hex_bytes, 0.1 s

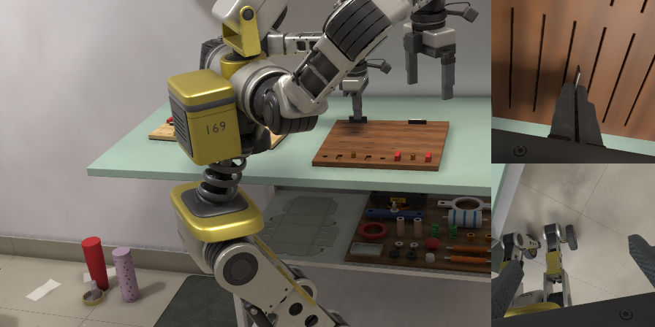R 313 484 1355, 0 100 0, 36 0 -93, 110. L 233 735 1882, 1 100 0, -37 0 -93, 1. Base. Camera 811, -5 41 91, 99 12 0

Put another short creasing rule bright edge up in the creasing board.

8008008008008008000006BA7947FF7FB7FF81CFFF800800800
